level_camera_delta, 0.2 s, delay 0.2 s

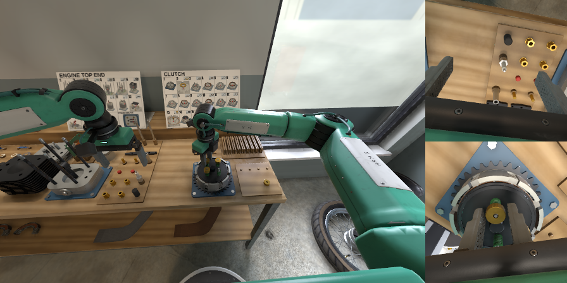R -24 452 406, 0 100 0, 57 0 82, 30. L -275 342 294, 0 100 1, -100 0 -5, 110. Base. Camera 543, 0 65 76, 100 0 0

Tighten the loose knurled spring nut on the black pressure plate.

R500501500500397500500 L500501500500500500500 B500500500
